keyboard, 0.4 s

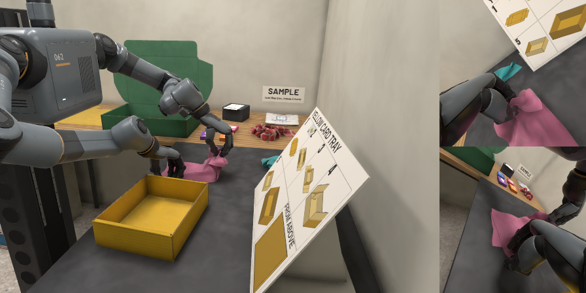R -162 426 840, 6 100 7, 66 -9 75, 19, tips 17 27 124, 25 62 125, 6 63 124, -14 63 121. L 0 366 899, -1 100 0, -100 -1 6, 0, tips 17 -40 122, 24 -58 124, 6 -55 125, -13 -52 121. Base. Camera 444, 0 35 93, 100 -1 0

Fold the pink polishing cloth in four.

R> d3 w4 x15 thumb 0 5 0 index -2 -7 0 middle 0 -6 0 ring 1 -6 0
